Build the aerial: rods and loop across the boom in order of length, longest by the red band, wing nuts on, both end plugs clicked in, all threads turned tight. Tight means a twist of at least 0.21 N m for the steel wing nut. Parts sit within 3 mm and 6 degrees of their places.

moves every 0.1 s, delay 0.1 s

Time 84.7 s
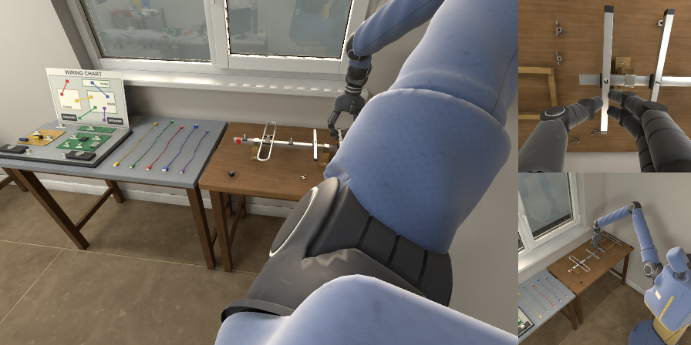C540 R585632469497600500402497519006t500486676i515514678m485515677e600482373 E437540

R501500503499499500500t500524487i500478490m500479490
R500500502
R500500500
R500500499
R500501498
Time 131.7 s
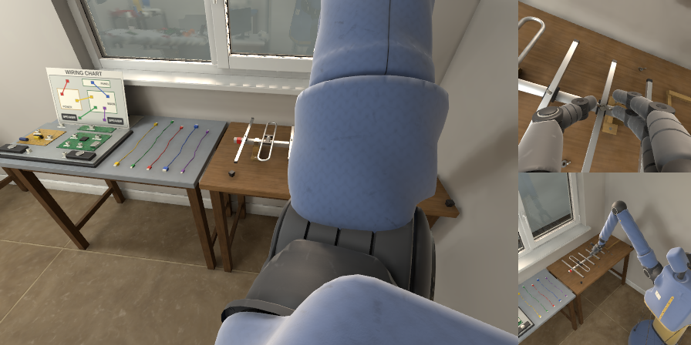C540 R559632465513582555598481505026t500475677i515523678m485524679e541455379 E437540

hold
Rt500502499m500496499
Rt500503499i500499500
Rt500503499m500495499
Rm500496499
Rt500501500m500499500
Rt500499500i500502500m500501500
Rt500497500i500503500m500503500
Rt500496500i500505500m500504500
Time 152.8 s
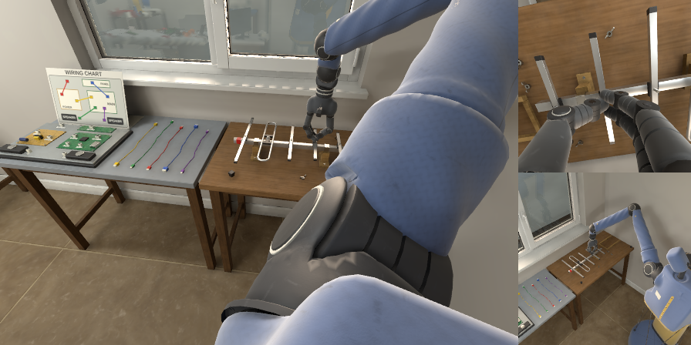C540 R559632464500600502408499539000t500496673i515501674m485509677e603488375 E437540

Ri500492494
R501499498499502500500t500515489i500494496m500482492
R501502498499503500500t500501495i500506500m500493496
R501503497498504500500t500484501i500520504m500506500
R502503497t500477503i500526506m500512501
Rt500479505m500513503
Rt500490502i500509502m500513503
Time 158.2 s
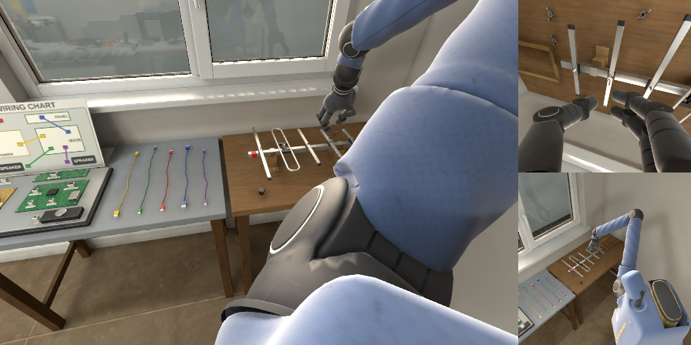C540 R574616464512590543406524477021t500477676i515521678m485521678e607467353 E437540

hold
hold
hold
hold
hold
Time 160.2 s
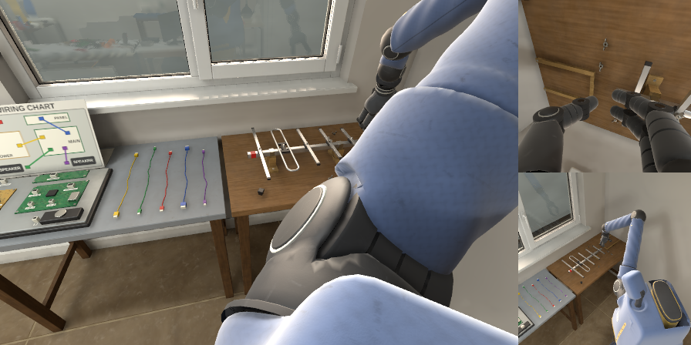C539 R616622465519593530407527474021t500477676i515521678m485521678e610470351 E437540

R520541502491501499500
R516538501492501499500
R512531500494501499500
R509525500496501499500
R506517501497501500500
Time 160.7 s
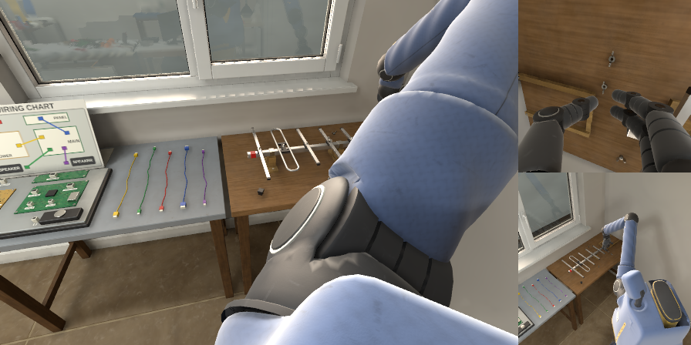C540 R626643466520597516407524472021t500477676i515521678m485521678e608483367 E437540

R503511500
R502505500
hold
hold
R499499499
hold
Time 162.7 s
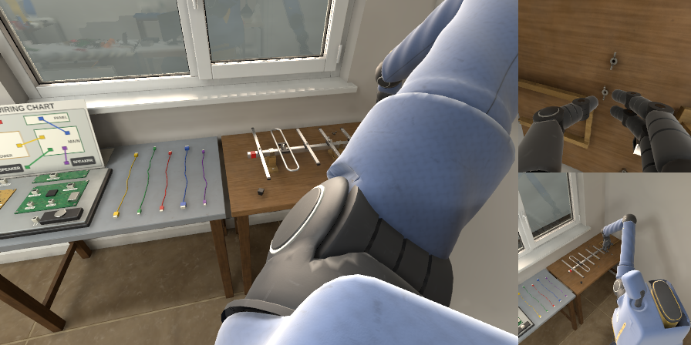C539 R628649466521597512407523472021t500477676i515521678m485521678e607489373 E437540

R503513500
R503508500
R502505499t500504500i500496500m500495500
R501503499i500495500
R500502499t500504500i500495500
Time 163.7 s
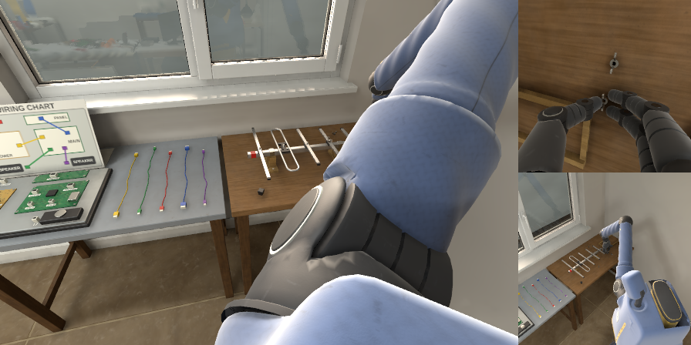C540 R629657466523597507407525473008t500484675i515515677m485514677e605495378 E437540

Rt500505499i500496499m500495499
Rt500504499m500496499
Rm500496499
Rt500505498i500495499m500495498
hold
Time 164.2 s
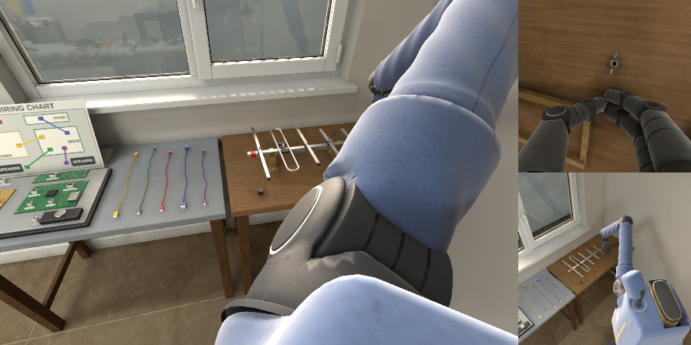C540 R629657466524597507407525473000t500491674i515510676m485508676e604495378 E437540

hold
R499496499m500495498
R499493499499499500500t500505498
R497487499499496500500
R496482499499493501500
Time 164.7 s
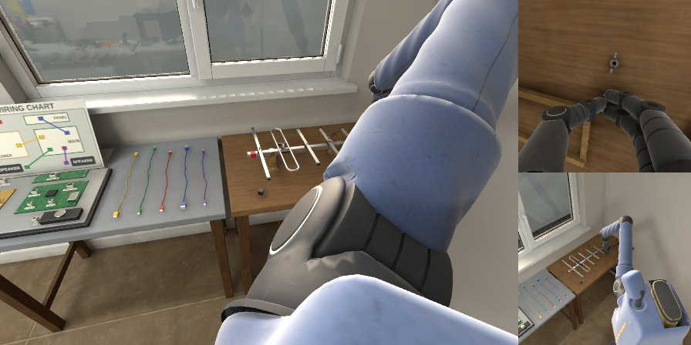C540 R629656466524597507407525473000t500491674i515509676m485508676e604494378 E437540

R494477498499487501500
R492472498498481502500
R489470499497475503500
R487470499497469503500
R486472499498465503500
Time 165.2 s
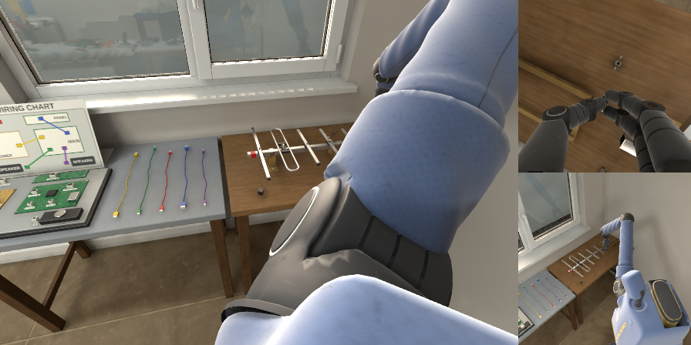C540 R625644466518598510419521446000t500491674i515509676m485508676e602484373 E437540

R484474498499463503500
R481476499500463503500i500495498
R479479499500463503500
R477481499501462502500
R475483499503462501500
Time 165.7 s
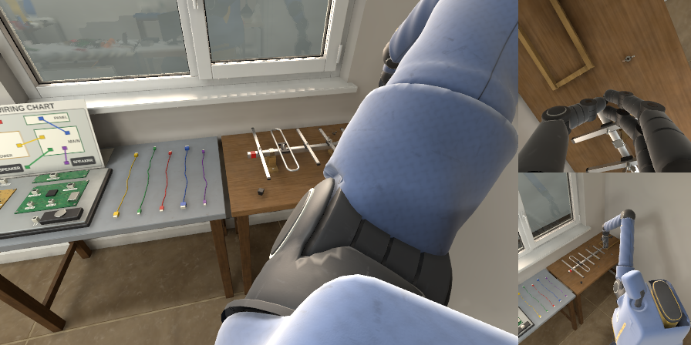C539 R617632466507599515464517408000t500491674i515509676m485508676e596471366 E437540

R475485499504464501500
R477487500504467502500
R480491501504471502500
R484494502504476501500
R489497502503483500500
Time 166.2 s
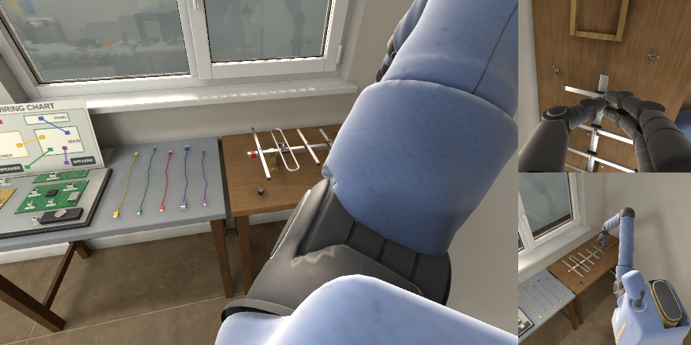C539 R604625467493598520528521406000t500491674i515509676m485508676e592464364 E437540

R493498501502489500500
R496500500501494501500
R499500500
hold
Rm500495499
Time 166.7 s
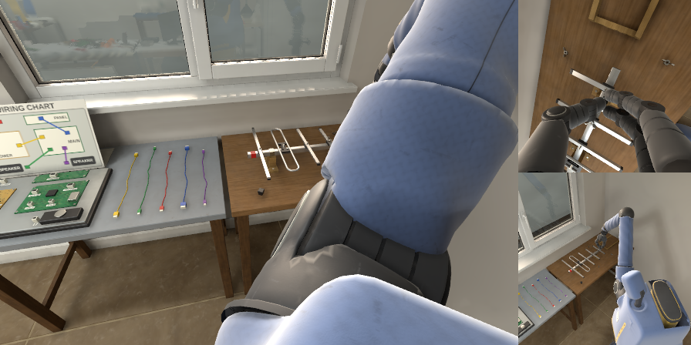C540 R599624468488597521549525416000t500491674i515509676m485508676e591464364 E437540

hold
hold
Rt500506498m500495498
hold
Ri500495498
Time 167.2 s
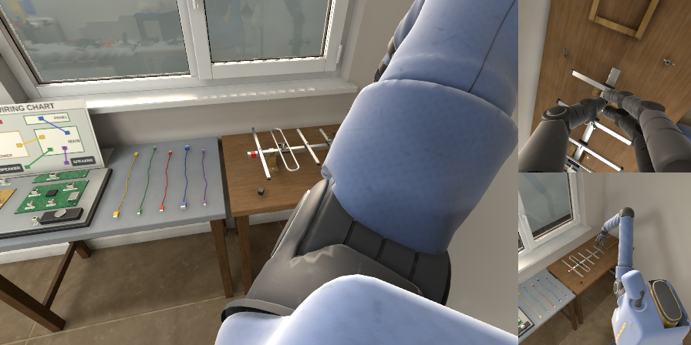C540 R599624468488597521549525416000t500491674i515509676m485508677e591464364 E437540

Rm500494498
Rt500506498i500494498
R500499500500498500500
R500501501500495500500
R501503502500494500500
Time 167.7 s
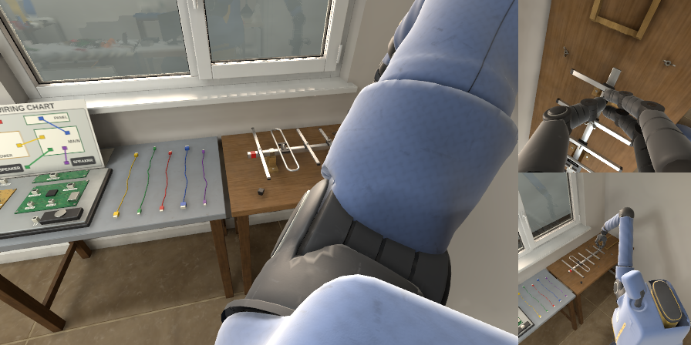C539 R599624468487597521550525417000t500491674i515509676m485507677e591464364 E437540

R502503502500494500500
R501503502500496500500
R501503502t500507497m500493497
R501503501
R501503501
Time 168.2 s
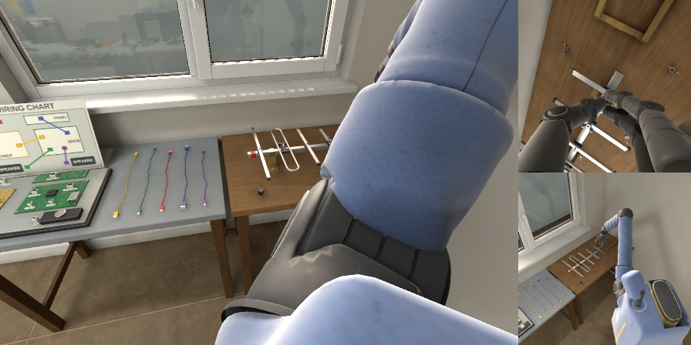C540 R600627470486597520556524421000t500491674i515509677m485507677e590467367 E437540

R500503501
R500503500
R500503499
R500503499
R500502499
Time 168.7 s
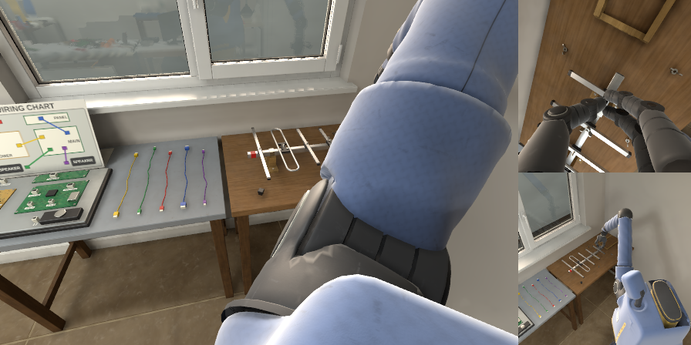C540 R600630470486597520556524421000t500491674i515509677m485507677e591468368 E437540

R500501499
R500501499
R500502499
R500502499
R500502499
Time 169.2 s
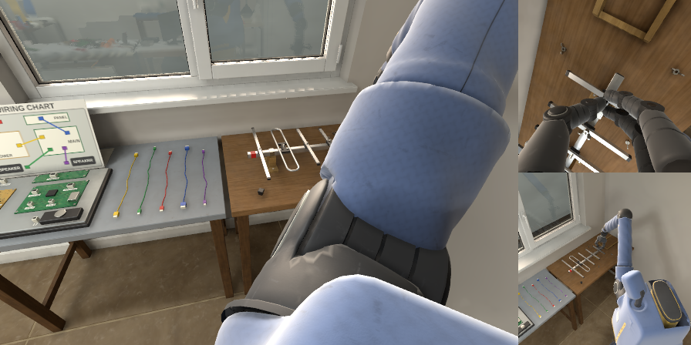C540 R600632470486597520556524421000t500491674i515509677m485507677e591470369 E437540

R500502499
hold
hold
hold
R499498499497500498500t500504499i500497499m500497499
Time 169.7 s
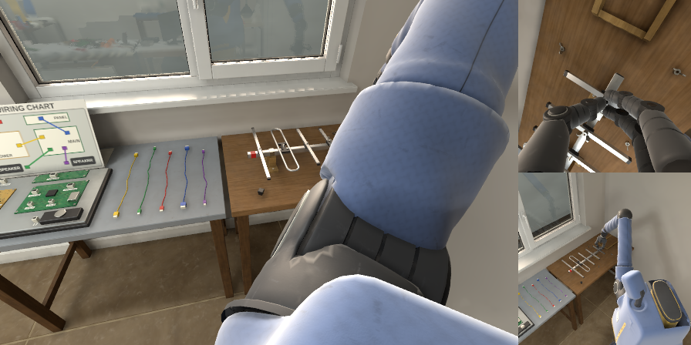C540 R600633470486597520556524421000t500491674i515509677m485507677e592470370 E437540

R499497500494500495500t500499500i500499500m500499500
R498497501491500493500t500499500i500502500m500502500
R498496501490500493500t500497500i500503500m500503500
R497497501489500492500t500497500i500504500m500504500
R498497501489500492500t500491500i500508500m500510500
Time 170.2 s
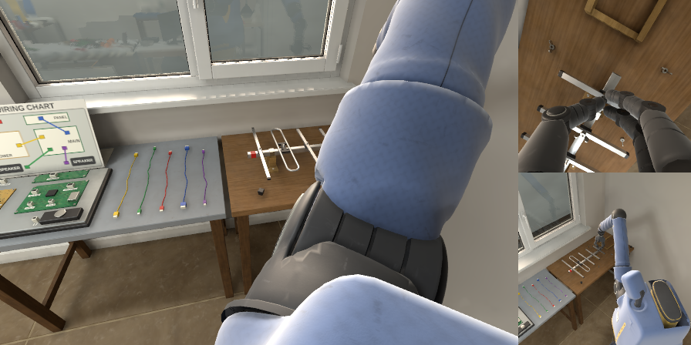C540 R600632470495600506558508419000t500489675i515511677m485510677e582470376 E437540

R498498501491500493500t500486501i500514501m500515500
R498498501493500494500t500487501m500513500
Ri500508501m500509501
R500498499498500499500t500496501
Ri500502500
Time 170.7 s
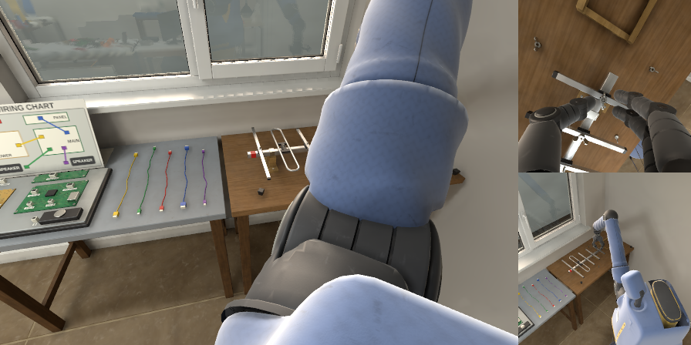C540 R600632471505600493558492419029t500473676i515525678m485525678e569472385 E437540

hold
R502499498
R510499497
R519500496500502500500
R521500493
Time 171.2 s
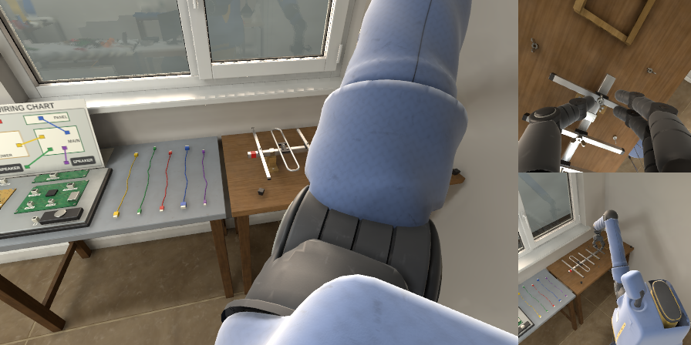C540 R603632470505600493558491419032t500472677i515526678m485526678e569473385 E437540

R518499489501502500500
R511498483501503500500
R505497480500503500500
R497498480500503500500t500503499
R490499482t500504499
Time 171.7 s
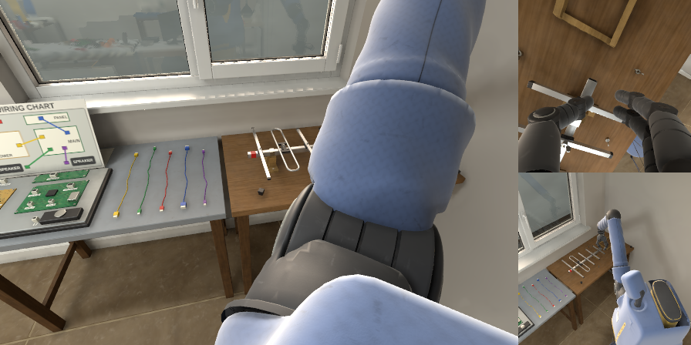C540 R609632463505600493553492416034t500470677i515527678m485526678e573471382 E437540

R484499488499502500500
R480498495499502500500
R481499503500502500500
R483500510500502500500t500498500
R490500515500503500500t500496501
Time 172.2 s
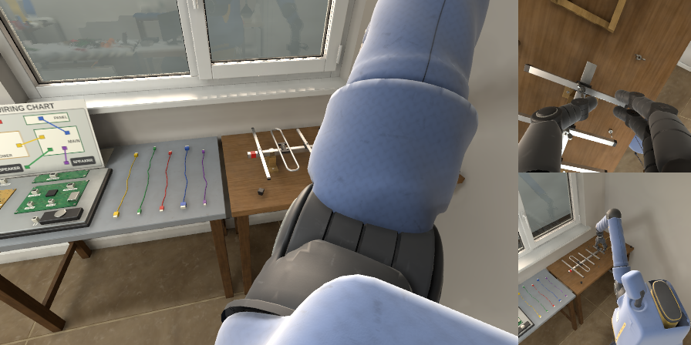C539 R600632461505600493550492414028t500476676i515527678m485526678e572468380 E437540

R496499518t500495501
R505499517500502500500t500494502
R511499514500503500500t500494502
R517498508500503500500t500494501
R520498501500503500500
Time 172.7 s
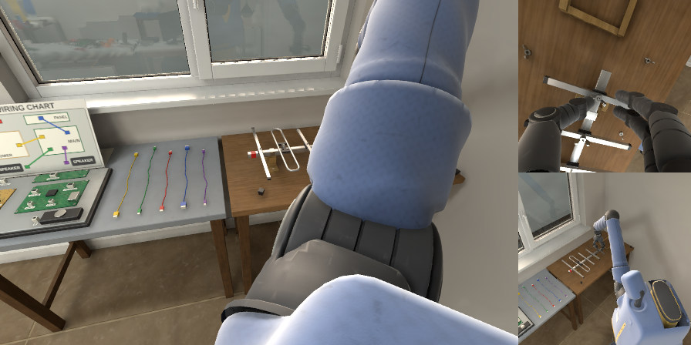C540 R600632468504600492546491412032t500472677i515527678m485526678e572473384 E437540

R518498492501503500500t500499500
R514498486501502500500t500502500
R508497481500502500500t500504500
R500498479500503500500t500505499
R492499481t500506499
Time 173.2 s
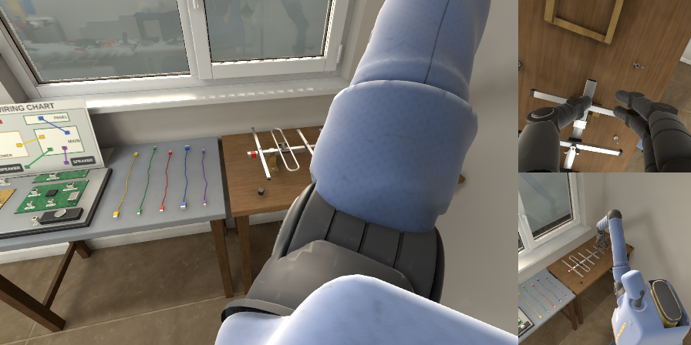C540 R608632464503600492541491409037t500467678i515527678m485526678e575472382 E437540

R486499485500502500500t500506498
R482498493500502500500t500505499
R481499500500503500500
R482499507
R486500513499502500500t500497501
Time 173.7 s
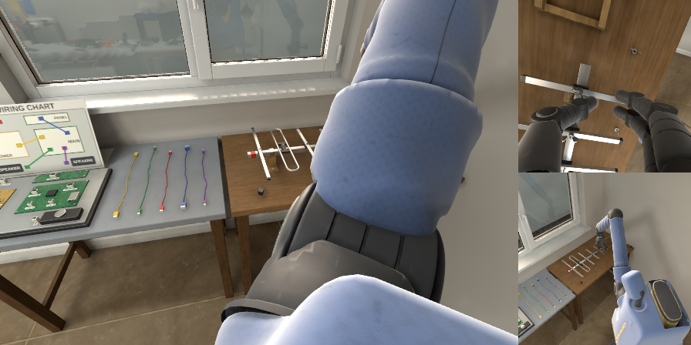C539 R600632460503600493537492407028t500476676i515527678m485526678e575469379 E437540

R493500518499502500500t500496501
R501499519500502500500t500495501
R509499515500503500500t500494501
R515499511501503500500t500494501
R518498504501503500500t500494501
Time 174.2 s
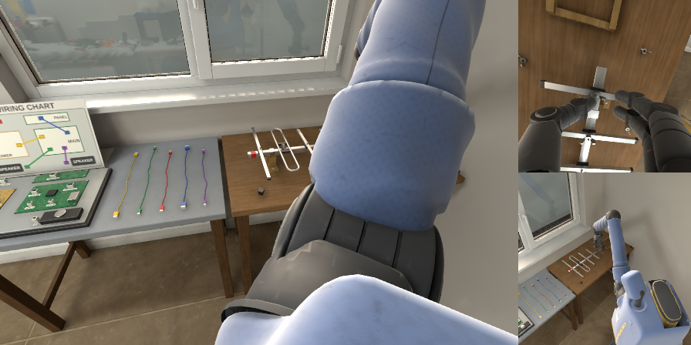C540 R600633468503600491533491406031t500473676i515527678m485526678e574473383 E437540

R519498496t500497501
R517498489500502500500
R511498484500503500500t500502500
R503498480500503500500t500504500
R496498480500503500500t500505499
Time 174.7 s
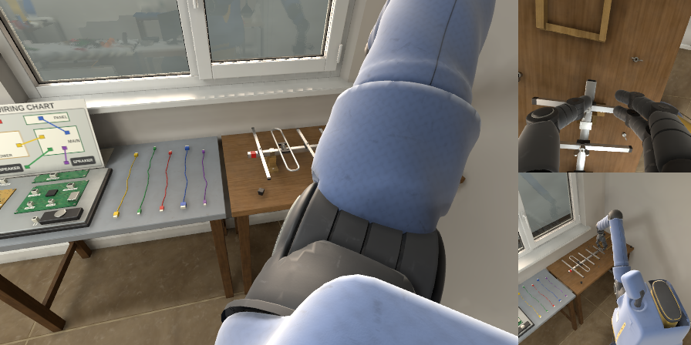C540 R607633464502600492528491405037t500467678i515527678m485526678e578473381 E437540

R489498484t500506499
R483499489500502500500
R480499496500502500500t500504499
R481499505500502500500
R485499512500502500500
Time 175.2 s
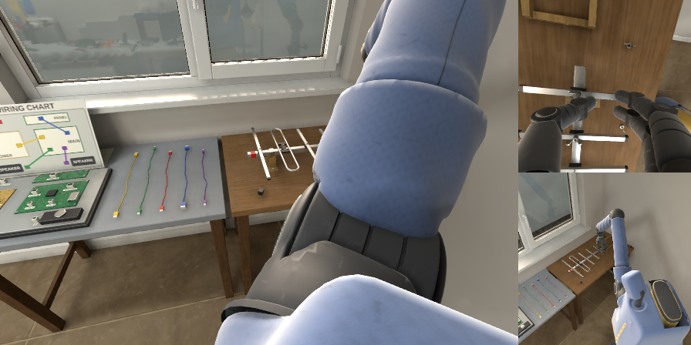C539 R600632459502600492524492403029t500475676i515527678m485526678e578469378 E437540

R490499516500503500500t500497500
R498499518t500496501
R505499517500502500500t500494501
R512499513500503500500
R517499507t500494502
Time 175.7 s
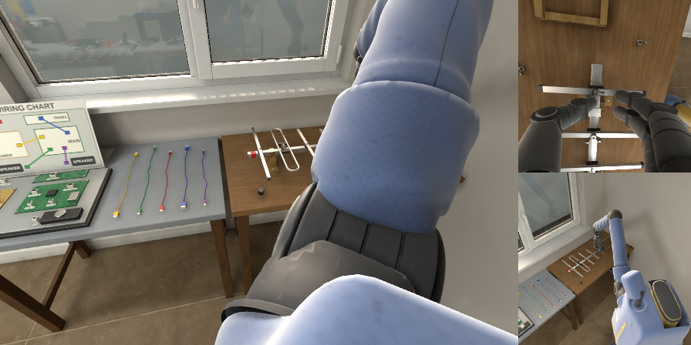C540 R597633467502600491520491402028t500476675i515527678m485526678e577473382 E437540

R520498499500502500500t500495502
R518498491500503500500
R514498485501503500500
R507498481501503500500t500502499
R499498480500503500500t500504499
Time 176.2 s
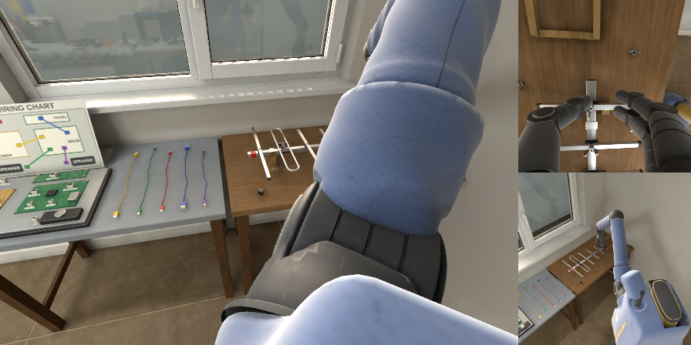C540 R606633465501600492515492401037t500467678i515527678m485526678e580474381 E437540

R491498482500502500500t500505499
R485499487500502500500t500506499
R481499493499502500500
R481499502499502500500t500504499
R483499509500502500500t500501499
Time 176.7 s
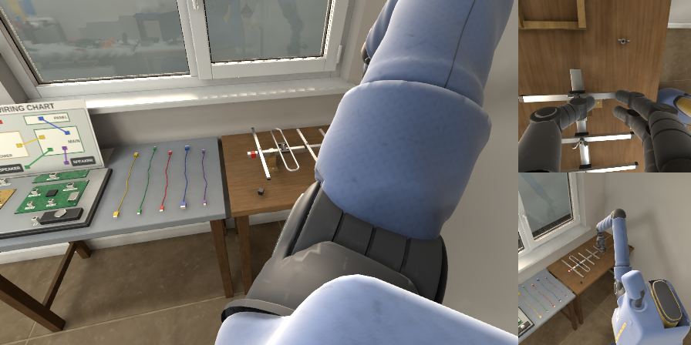C539 R599633459501600491510491401030t500474676i515527678m485526678e581470377 E437540

R488499515500502500500
R494499518500503500500t500497501
R503499518t500495501
R510499514500502501500t500494502
R516499509500503500500t500493502
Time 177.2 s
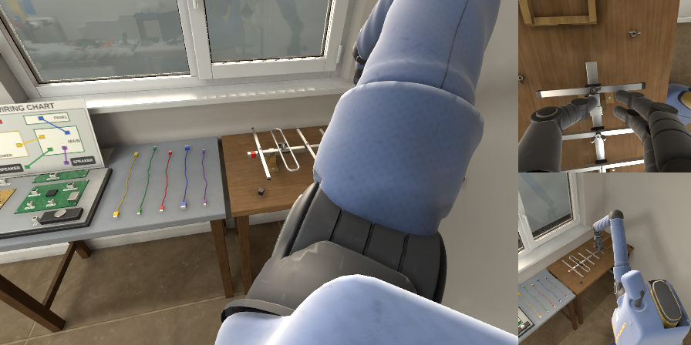C540 R596633467501600491506491401028t500476675i515527678m485526678e579474381 E437540

R519498502501503500500t500494502
R518498494501503500500t500496501
R514498490t500499500i500496500m500495500
R501498500505501500500t500502499i500495500
R491499511509501500500t500503499m500494500
